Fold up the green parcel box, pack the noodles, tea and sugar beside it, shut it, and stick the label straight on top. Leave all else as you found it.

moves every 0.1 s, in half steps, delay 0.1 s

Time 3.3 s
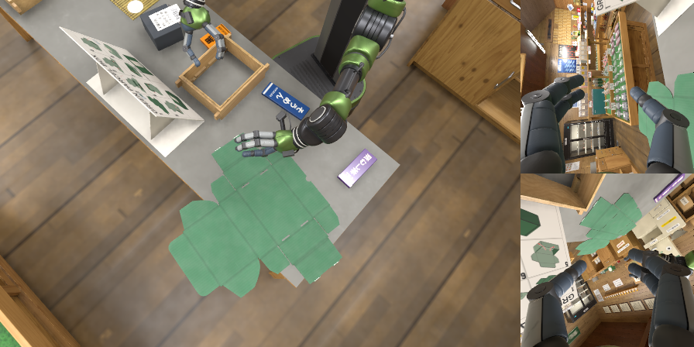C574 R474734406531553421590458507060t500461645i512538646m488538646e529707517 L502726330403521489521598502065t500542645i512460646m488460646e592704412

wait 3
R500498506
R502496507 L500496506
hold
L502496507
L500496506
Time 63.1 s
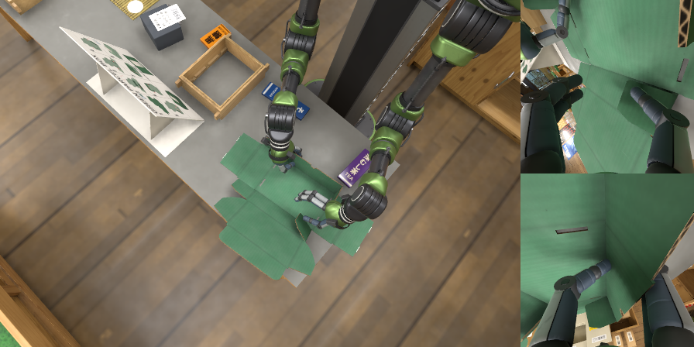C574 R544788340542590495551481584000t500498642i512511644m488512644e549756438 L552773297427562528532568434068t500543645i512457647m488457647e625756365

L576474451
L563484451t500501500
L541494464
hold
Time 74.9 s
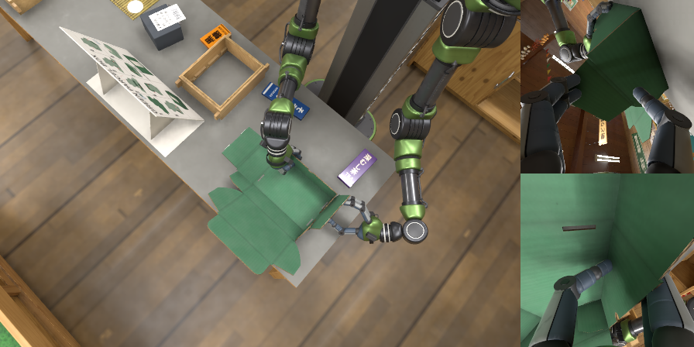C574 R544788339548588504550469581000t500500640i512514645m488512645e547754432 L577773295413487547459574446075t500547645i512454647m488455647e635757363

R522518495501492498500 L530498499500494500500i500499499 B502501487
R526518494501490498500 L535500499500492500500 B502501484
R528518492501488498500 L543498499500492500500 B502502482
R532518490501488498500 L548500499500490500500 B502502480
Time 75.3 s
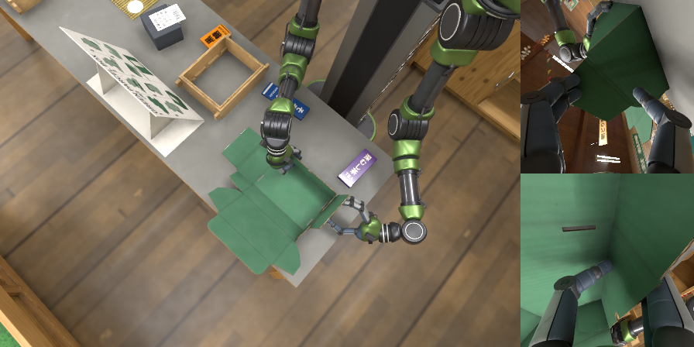C574 R543788339548588504551469581000t500500640i512514645m488512645e548754432 L576773295413487548459574446076t500547645i512453646m488455647e634757363

R538518490501488498500 L555498497500488500500 B502502479
R539516488501488498500 L559500498500488500500 B502502478
R542516488501486496500 L561500499500488500500i500501500 B502502477
R543516487501486496500 L564498499500488500500 B503502476
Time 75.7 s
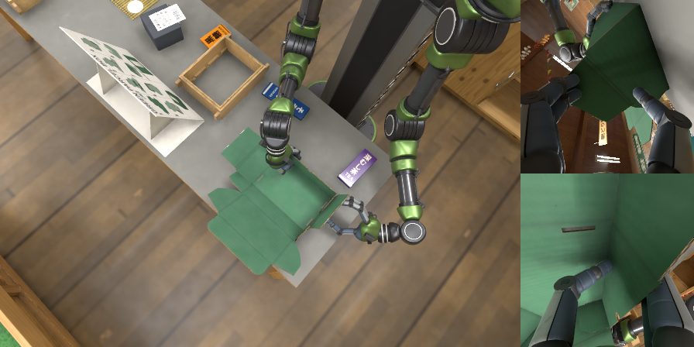C574 R543788339548588503551469580000t500500640i512514645m488512645e548753433 L576773295413487548459574446076t500547645i512453646m488455647e631758363

R543516487501486498500 L562498498500488500500 B503502476
R543516487501486498500 L562498498500488500500 B503502476
R542516488501486498500 L562500498500488500500 B502502477
R542516488500486497500 L559498498500488500500i500501501 B502502478
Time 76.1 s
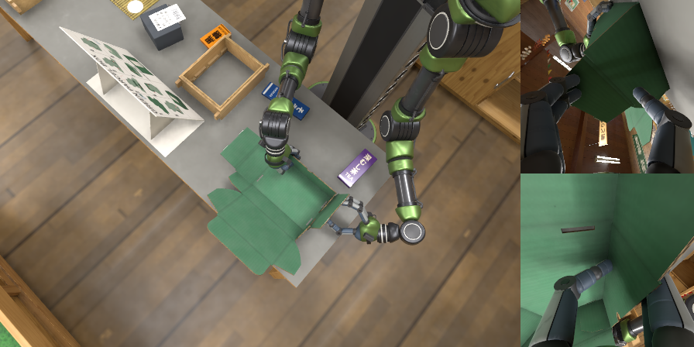C574 R542788340548588503551469580000t500500640i512514645m488512645e549752433 L575773295413487548459574446076t500547645i512454646m488455647e627758363

R540516490501488498500 L557498498500488500500 B502502480
R536516491501488498500 L551498499500490500500 B502501482
R532516493501490498500 L545500499500492500500 B502501484
R528516495501490498500 L537500500500492500500 B502501487
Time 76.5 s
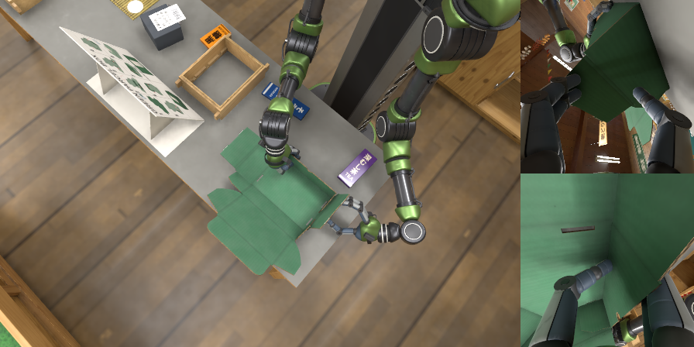C574 R542788340548588504551469580000t500500640i512514645m488512645e550751432 L575773295413486548459574446075t500547645i512455647m488455647e624759363

R524516497501492498500 L531500500 B501501490
R520516498 L524500499500496500500 B501501492
R516516500 L517498501 B500501495
R512516502501496498500 L510498501498498499500
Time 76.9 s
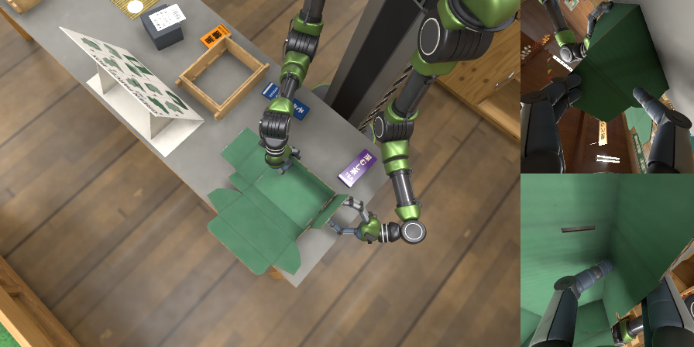C574 R542788340548588504551469580000t500500640i512514645m488512645e550750432 L576773295413486548459574446075t500547645i512455647m488455647e623759363

Li500499499
R509516505
Li500498499
Li500498500
hold
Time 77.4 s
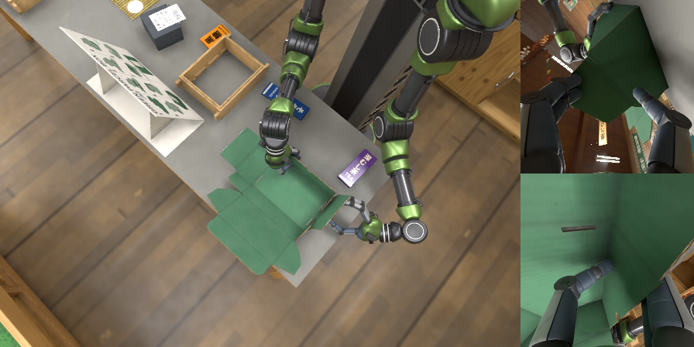C574 R542788340548588504550469581000t500500640i512514645m488512645e550750432 L576773295413487547460574446075t500547645i512455646m488455647e623759363

Li500498500
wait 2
R502500501500500500500 L500500500
L497500497t500504500i500494501m500496500
R502502501 L491500492497504500500
R502504501 L483500489493508499500i500494500m500496500
L476500482491510498500t500504500i500492500m500495500
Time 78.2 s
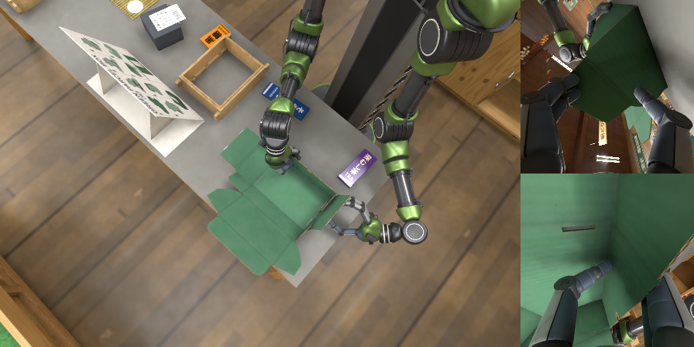C574 R543788339547588504550469581000t500500640i512514645m488512645e551751432 L576773294413487548459573446082t500550645i512450647m488452647e623759361

L470500477490512497500t500505500i500492499m500495499
L465502473490514497500t500506500i500492499m500494499
L464502472488514498500t500505500i500494499m500495500
L462502470488514498500t500505500i500494500m500495500
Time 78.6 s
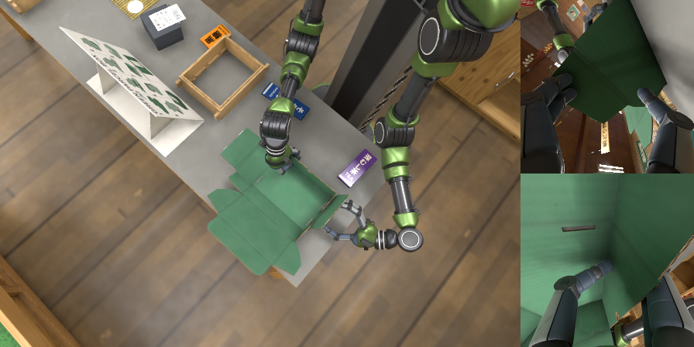C574 R543788339547588504550470581000t500500640i512514645m488512645e551750432 L572774291416491554457571445093t500554646i512442646m488447646e622758356

L463502469488514498500t500504500m500496500
L462502470487514497500t500505500i500499500m500494500
R500506503 L462502470487514497500t500505500m500493500
L462502470487514497500t500505500i500499501m500492500
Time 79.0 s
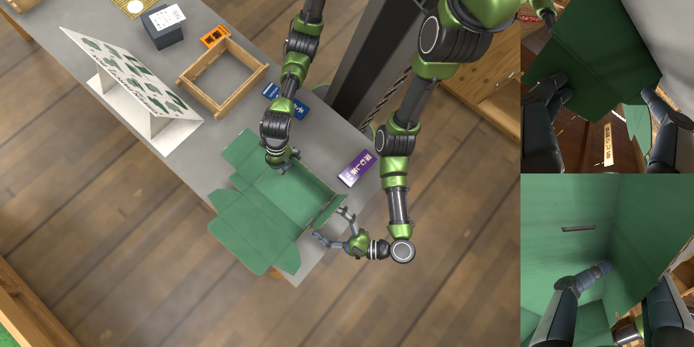C574 R543788339547588504550470581000t500500640i512514645m488512645e551750432 L566774285421495561452568444106t500561646i512437646m488439646e620754346

L462502470487514497500t500504500m500494500
L464502472487516497500t500504500i500497501m500495500
L464502472488514498500i500498500m500497500
L468502476490512497500m500499500
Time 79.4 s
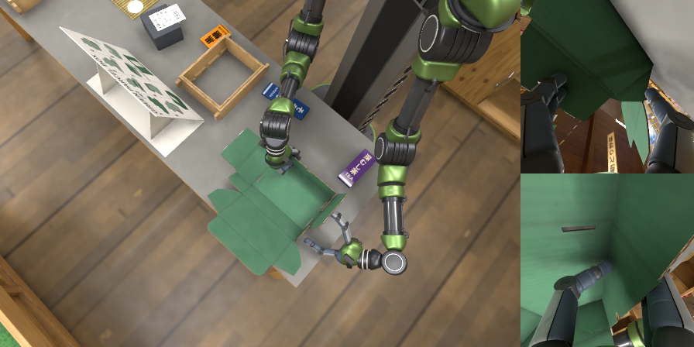C574 R543788339547588504550470581000t500500640i512514645m488512645e551750432 L561775281426500567449565444116t500566646i512435647m488431646e618752339

L474502481491510498500m500501501
L482500487m500503501
hold
Lm500504501
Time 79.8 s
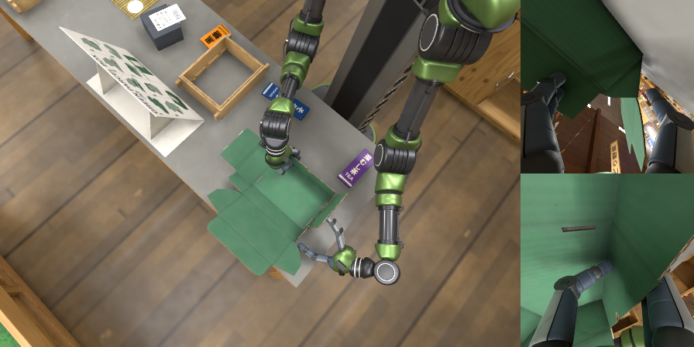C574 R542788339547588504550470581000t500500640i512514645m488512645e551750432 L557776278430504571446563444119t500567646i512434647m488429646e616748332

Lm500504500
Lm500504500
Lm500504500
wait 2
R503506505 L502500504 B501500500
R506506508 L505500507 B503501500
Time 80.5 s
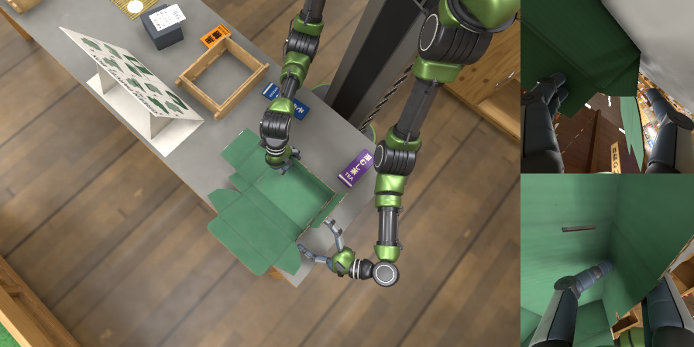C574 R542788339547588504550470581000t500500640i512514645m488512645e550750432 L556776277430504572446563444116t500567646i512434647m488435646e615748332

R511506515 L510500513 B507502500
R516506519 L514498517 B510503500
R520506523 L519500521m500500501 B512503500
R522506527 L523498525m500499500 B513504500
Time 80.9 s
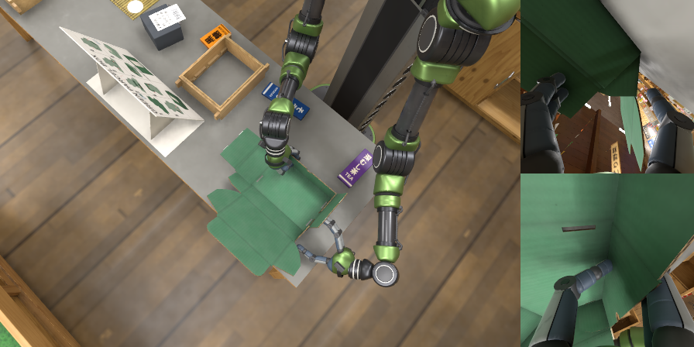C574 R542788339547588504550470581000t500500640i512514645m488512645e549751432 L556776277430504572446563444116t500567646i512434647m488435646e614749331

R525506529 L525498529 B513504500
R525506529 L524498528 B512503500
R522504524 L520498525m500499500 B510502500
R517506520 L514498520 B507502500
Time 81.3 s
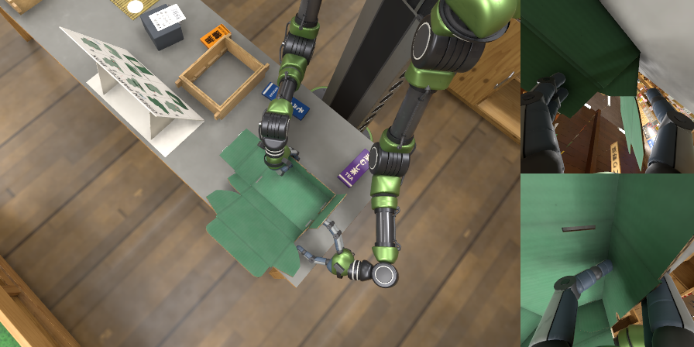C574 R542788338547588504550470581000t500500640i512514645m488512645e547753432 L556776276430504572446563444116t500567646i512434647m488435647e611751332

R511506515 L510498513
L506498508
hold
R506506508
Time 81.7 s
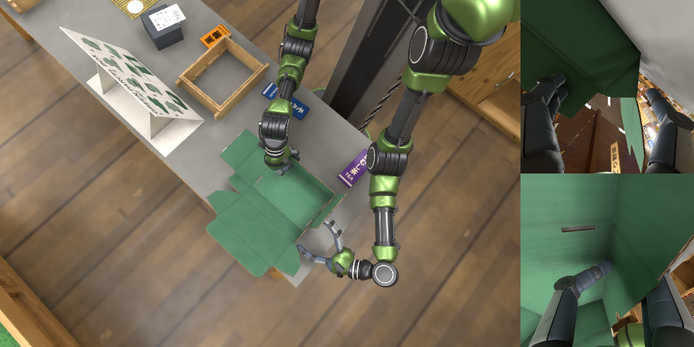C574 R542788339547588503550470581000t500500640i512514645m488512645e547754432 L556776277430504572446563444116t500567646i512434647m488434647e611752333

hold
R503506505
hold
hold
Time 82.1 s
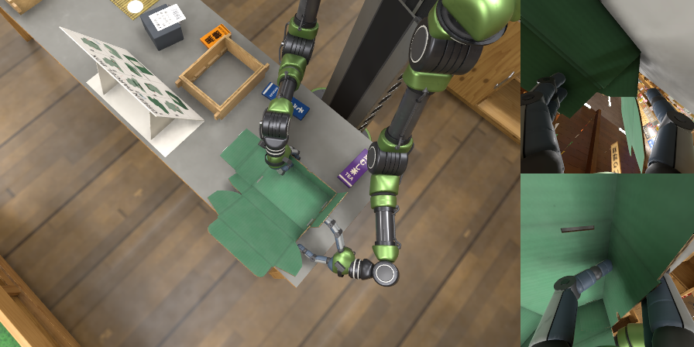C574 R542788339547588504550470581000t500500640i512513645m488512645e547754432 L556776277430504572446563444117t500567646i512434647m488433647e611752333

R500498503500500500500 L495498506503510505500t500502500i500498500m500498500
L487498510506522508500t500499500i500499500m500500501
L479498516511536515500t500499500i500501500m500501500
L474498518513544516500t500496500i500504500m500504500
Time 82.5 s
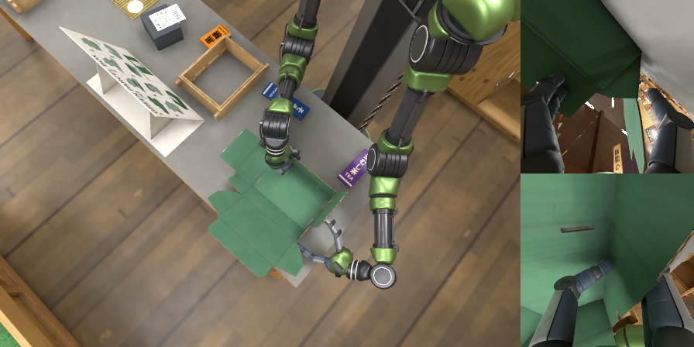C574 R542788339547588504551470581000t500500640i512513645m488512645e547754432 L555776278437500578439562451117t500567646i512433647m488433647e610750328

Rt500516490i500482493m500483492 L479498519510540516500t500496501i500503501m500503501
Rt500513493i500486495m500486494 L487494515508530512500t500485502i500511502m500511502
L494492513503520508500t500474502i500520503m500520503
Rt500516491i500483493m500484493 L499490510500512506500t500462499i500529501m500530502
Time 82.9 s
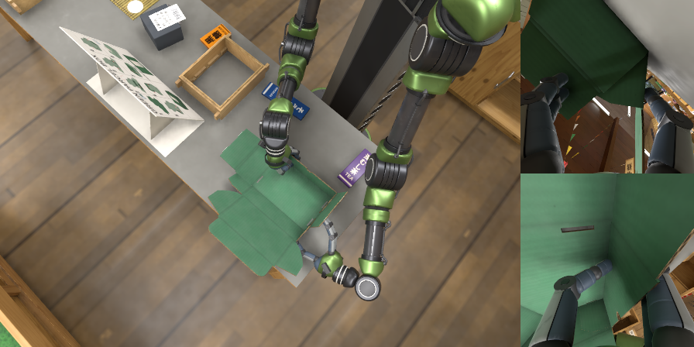C574 R542788339547588503550470581000t500499641i512514645m488512645e547754432 L553775280453491588427559467094t500554647i512444649m488442648e606744319

Rt500519488i500480491m500481491 L502492510499508504500t500469498i500523500m500525501
Rt500521486i500478490m500479490 L503490508497506503500t500475493i500521496m500524496
L505492507497506503500t500478491i500523493m500527492
L503490508t500484493m500523493
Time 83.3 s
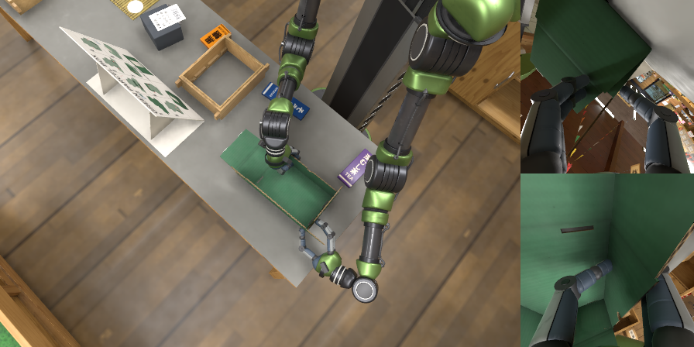C574 R542788339547588504550470581000t500500641i512513645m488512645e547754432 L553774281456490589424558469039t500524644i512470647m488465648e605744318

L503492508497504500500t500499500i500504499m500507499
R502500501 L502492513500502497500t500508504i500495502m500498502
L502492513500502494500t500524505i500481503m500484503
L503492515499500492500t500513503i500492502m500493502
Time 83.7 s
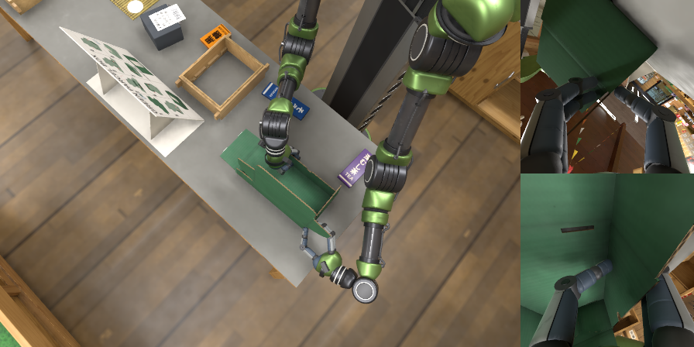C574 R542788339547588503550470581000t500500641i512513645m488512645e547754432 L554773282458491590424557470027t500521643i512477645m488477645e605744318

L501492514498498490500t500516501i500488501m500486501
L501494514499498489500t500505501i500497501m500492501
L501494514499498489500t500513500i500489500m500483500
L501494514499498489500t500509500i500491500m500485500
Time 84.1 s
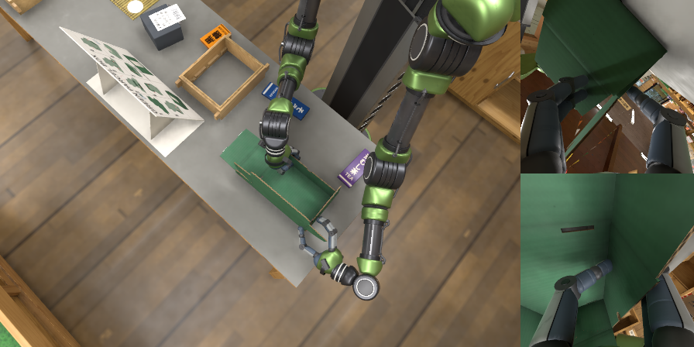C574 R542788339547588503551470581000t500500641i512513645m488512645e547754432 L554772284457494590427561470058t500538646i512465647m488462647e606746321

L502494513499498489500t500508500m500487499
L502494513498498490500
Lt500499500i500501500
Lt500493500i500506500m500506501
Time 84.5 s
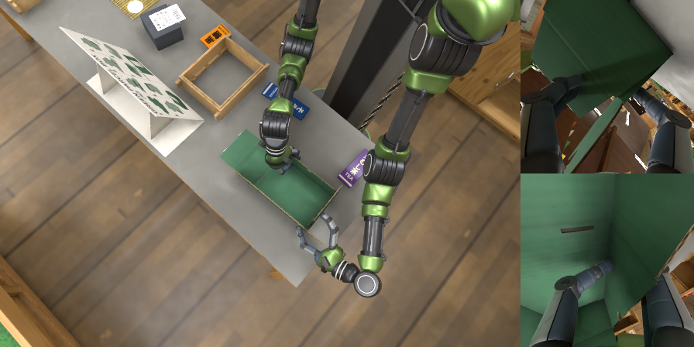C574 R542788339547588504550470581000t500500640i512513645m488513645e547754432 L554772285456497590431565468078t500548646i512457647m488448646e606748324

Lt500492500m500508501
hold
Lm500505500
Lt500494500i500506500m500504500
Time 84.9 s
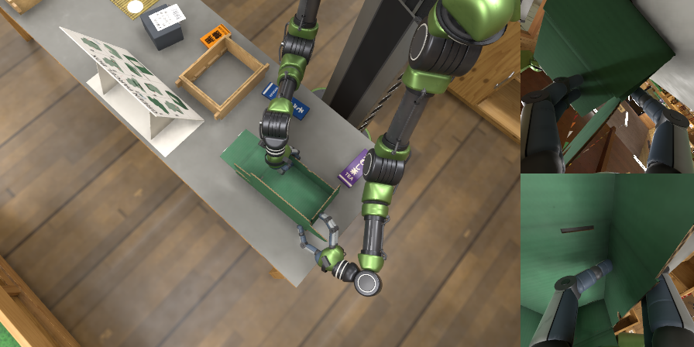C574 R542788339547588504550470581000t500500640i512513645m488512645e547754432 L554772285456497590431565468070t500543646i512459647m488454647e606748325

Lm500504500
Lt500494499i500506499
Lt500494499i500507499m500503499
Lt500494499m500503499
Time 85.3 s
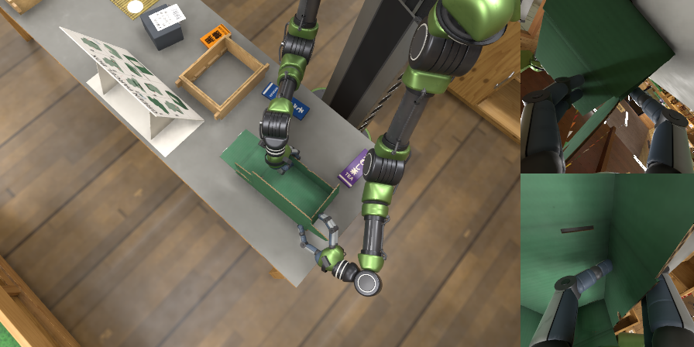C574 R542788339547588504550470581000t500500640i512513645m488513645e547754432 L554772285456497590431565468065t500541645i512460647m488457647e606748325

Lt500494500i500507500m500503500
Li500507500m500503500
L500498506495496496500i500506500m500502500
L499496510491490489500t500499500i500502500m500499500
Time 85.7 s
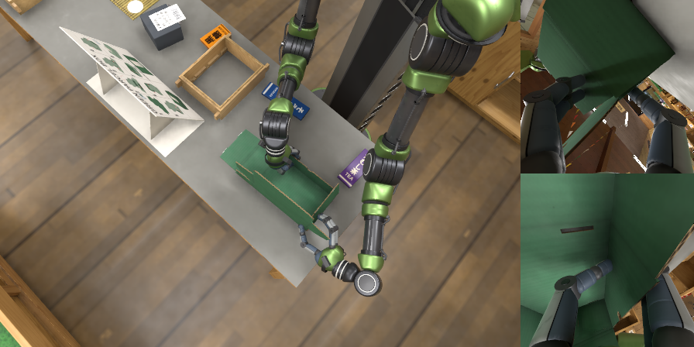C574 R542788339547588504550470581000t500500640i512513645m488513645e547754432 L554772285456498590431565468060t500538645i512462647m488461646e606748325

L499496517479478482500t500502500i500499500
L496496526467464471500t500503500i500497500
L491502535453448468500t500501500i500499500m500501500
L487508536444436468500
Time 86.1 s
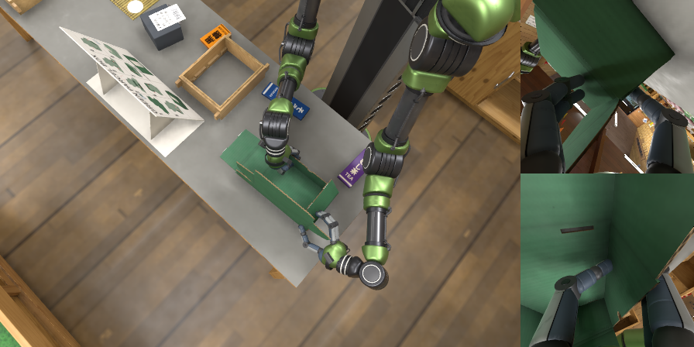C574 R542788339547588504550469581000t500500640i512513645m488513645e547754432 L554772287447512584442567454064t500541645i512459646m488460646e608751331

L487512534441434473500t500504500i500498501m500497500
L491512526444442476500
L497510516453452478500t500508500i500496501m500494500
Rt500516490i500482492m500482492 L502506507461462478500t500505500i500497500
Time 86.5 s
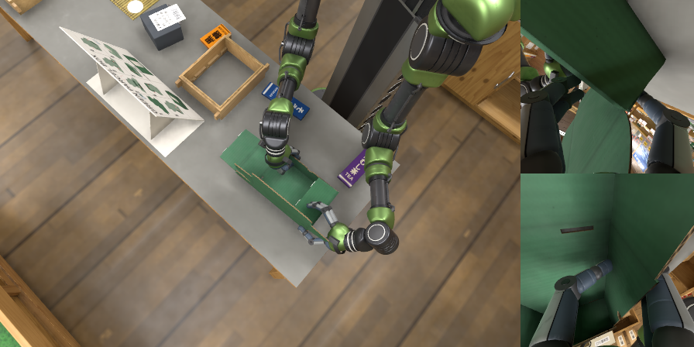C574 R542788339547588504550470581000t500500641i512513645m488513645e547754432 L552775291428542555472555421071t500544646i512455647m488458646e611759354

Rt500513493i500485494m500485494 L507502501470468477500t500505500i500495500m500494500
Rt500514492i500484494m500484493 L507500498475472476500t500502500m500496500
Rt500517489i500482492m500482491 L508500499478474476500t500497500i500502500m500503500
Rt500520487i500479490m500479490 L507500501481474476500t500489500i500510500m500510500
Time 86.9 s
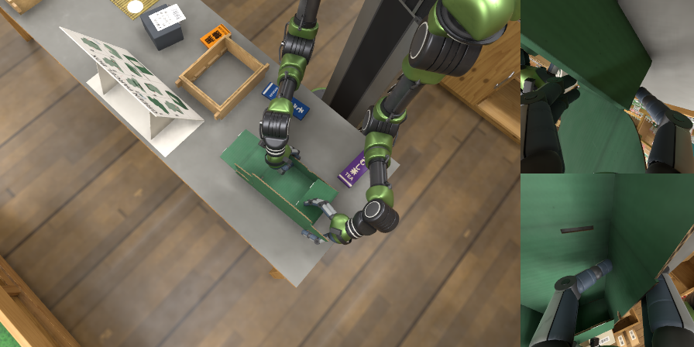C574 R542788339547588504550470581000t500500641i512514645m488513646e547754432 L552776290427560533495543410081t500549646i512449646m488453646e614760367

Rt500521486i500478490m500478489 L506502505484474476500t500493500i500508500m500507500
L506502508490474475500t500495500i500508500m500505500
L507502514495474475500t500493499i500509500m500505500
L507502516498474475500t500492499i500509500m500505500
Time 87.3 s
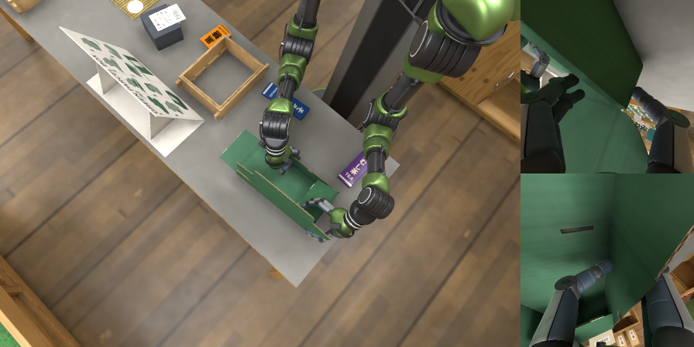C574 R542788339547588504550470581000t500500641i512513645m488513645e547754432 L554776290432571519512537408069t500544646i512454646m488461646e615760372

L506502518501472474500t500491499i500509500m500505500
L507504519501472474500t500489499m500505499
L506504518501474477500t500488499
L506504518501478480500t500487499i500505500m500503500
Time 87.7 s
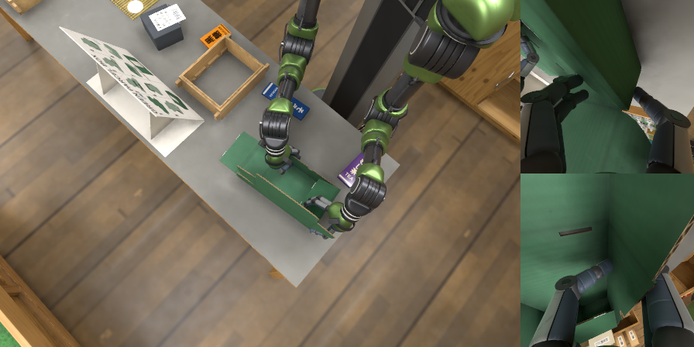C574 R542788340547588504550469581000t500501640i512513645m488514646e547754432 L555777291439579511528534410064t500544645i512459646m488467646e616760374

L504504517502484486500t500486499i500505500m500503500
Rt500519487m500475488 L503504515503490490500t500485498i500505500
L500504513t500484498i500505500m500503500
L498504512503498497500t500483498i500505500
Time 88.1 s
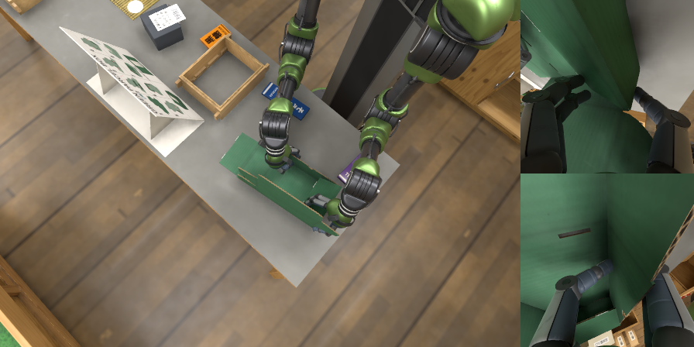C574 R542788340547588504550469581000t500501640i512513645m488515646e547754432 L556777292445583506538531413061t500543645i512461646m488469646e616760374

Li500506499m500503499
Lt500483498
Lt500482497i500507499m500503499
Lt500483498i500505500m500501500
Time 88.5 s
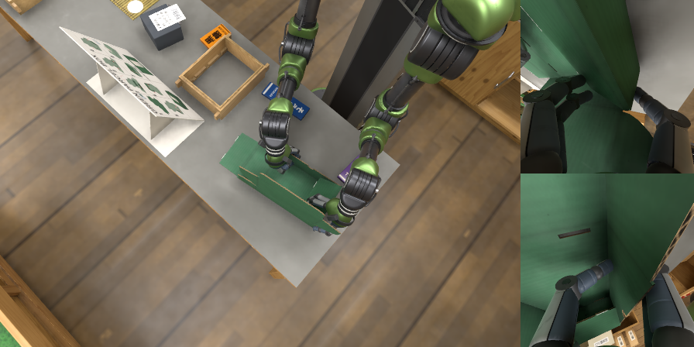C574 R542788340547588505550469581000t500501640i512513645m488515646e547754432 L556777292445584505539531413058t500543645i512462646m488473645e616760374

Lt500486499i500502500m500498500
Lt500491499i500501500
L499502510503500500500t500496500i500501500m500499500
L502502507t500501500i500499500
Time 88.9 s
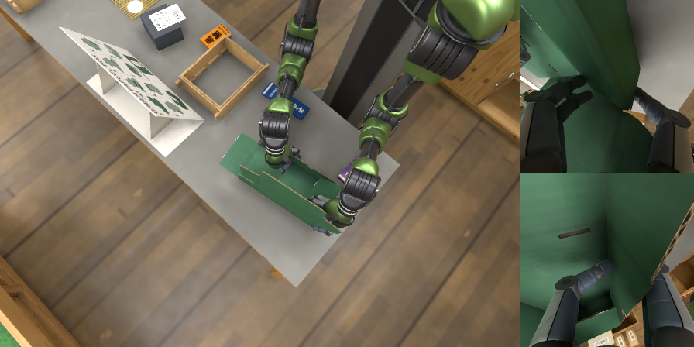C574 R542788340547588504550469581000t500501640i512513645m488515646e547754432 L556777292445584506539531413059t500543645i512463646m488471645e616760374

L507500504503498497500t500501500i500497500m500499500
L513498498502498494500t500499500i500498500m500499500
L515498497502496491500m500499500
L518498500503494487500t500495500i500503500m500500501
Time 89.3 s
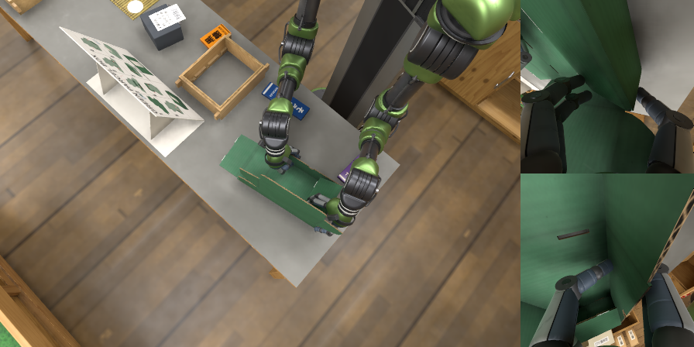C574 R542788339548588504550469581000t500501640i512513645m488515646e547754432 L557777292447585506540531414064t500547645i512460646m488471645e616760373

L519500508503490484500t500482499i500513499m500509499
L517500517504486480500t500470495i500523496m500519496
Ri500480490m500474486 L516504527504482477500t500463491i500528494m500523493
L513508537503480471500t500468492i500519496m500516495
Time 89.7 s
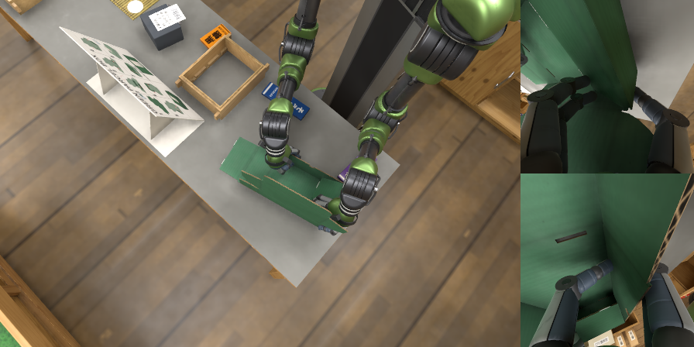C574 R542788340547588504550469581000t500501640i512512645m488515646e547754432 L560777292454589504547528417044t500538644i512472645m488482643e615760372

Ri500479490m500475488 L512514544499480467500t500470492i500515497m500512497
L508520549493480465500t500479496i500505499m500506499
L507522548489480467500t500491499i500499500m500501500
L506524545485476471500t500498501i500493504m500491505
